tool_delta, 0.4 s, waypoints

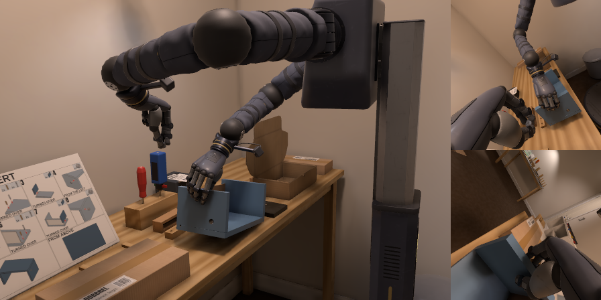R -80 415 1176, -36 93 -2, -32 -15 -93, 9, tips 17 33 124, 24 59 126, 3 56 125, -12 54 122, -28 54 109. L -162 220 1054, 6 98 17, -36 18 -92, 4, tips 15 -34 124, 24 -52 125, 6 -55 125, -10 -43 56, -22 -42 51. Base. Camera 569, -1 23 97, 100 4 0

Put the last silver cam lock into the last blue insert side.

R453546418449490521491t502538480i495477490m501488494r501494498l500500500 L500501500500500500496t501486496i499505498m499509495r500500500l500500500 B500500500
